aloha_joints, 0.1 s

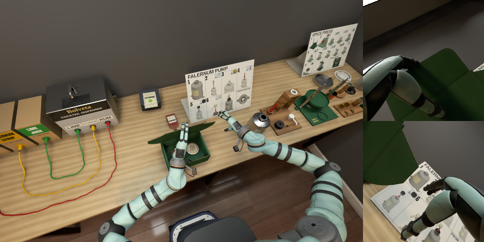R joints 40 67 -45 112 11 -39 85, 578 -238 1021, 62 17 -77, 74 20 64, 81, tips 13 -11 103, 18 89 104, 3 90 105. L joints 50 37 -58 113 -39 -58 114, 533 -4 1121, 87 -43 -25, -23 11 -97, 81, tips 13 11 103, 19 -100 99, 3 -90 105. Torso joints 288. Base. Camera 226 150 1797, 47 -20 -86, -33 -94 5
[0.866, 0.641, -1.011, 1.975, -0.678, -1.008, 1.985, 1.00, 0.013, 0.011, 0.103, 0.019, -0.100, 0.099, 0.003, -0.090, 0.105, 0.690, 1.173, -0.780, 1.957, 0.192, -0.687, 1.490, 1.00, 0.013, -0.011, 0.103, 0.018, 0.089, 0.104, 0.003, 0.090, 0.105, 0.288, 0.000, 0.000, 0.000]

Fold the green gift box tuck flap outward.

[0.848, 0.688, -1.057, 1.993, -0.702, -0.959, 2.029, 1.00, 0.013, 0.011, 0.104, 0.018, -0.082, 0.106, 0.003, -0.090, 0.105, 0.694, 1.167, -0.785, 1.945, 0.191, -0.682, 1.486, 1.00, 0.013, -0.011, 0.104, 0.018, 0.088, 0.104, 0.003, 0.090, 0.105, 0.288, 0.000, 0.000, 0.000]
